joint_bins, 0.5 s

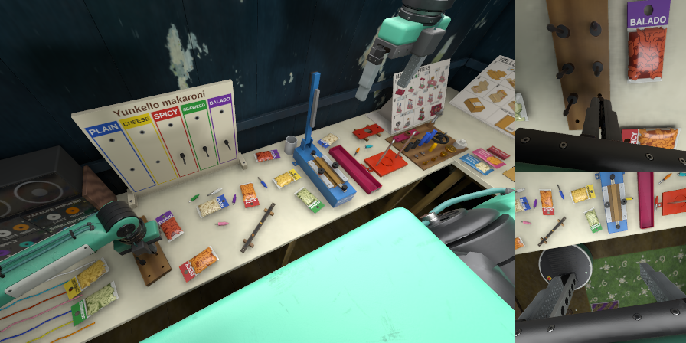R joints 14 112 7 119 119 -97 30, 395 -442 520, 0 0 -100, 1 -100 0, 110. L joints 56 42 -86 109 59 -81 -111, 488 176 65, 0 0 -100, -1 -100 0, 4. Torso joints 700. Base. Camera 135 -22 746, 57 -28 -78, -43 -90 1

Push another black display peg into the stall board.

128 128 128 128 128 128 128 255 137 126 130 154 88 121 155 1 128 128 128 128
